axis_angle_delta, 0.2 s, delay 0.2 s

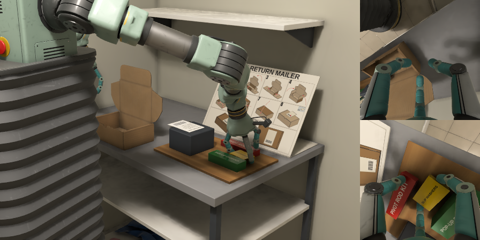R 541 -454 34, 31 -13 -94, -87 37 -34, 75, tips 0 -43 147, 41 23 147, -41 24 147. L 517 209 157, 7 -13 -99, 27 96 -10, 42, tips 0 29 147, 25 -15 147, -25 -14 147. Base. Camera -742 -944 592, 82 48 -31, 51 -86 1

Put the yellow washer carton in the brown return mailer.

right position: -0.1 0.3 2.9; gripper: 6.0; thumb: 0.0 0.0 0.0; index: -1.2 -0.1 -0.2; middle: 1.2 -0.2 -0.2
left position: 0.0 0.0 0.0; rotation: -0.91 -0.41 -0.06 0.1; index: 0.1 -0.1 0.0; middle: 0.0 0.0 0.0
base: 0.0 0.0 0.0
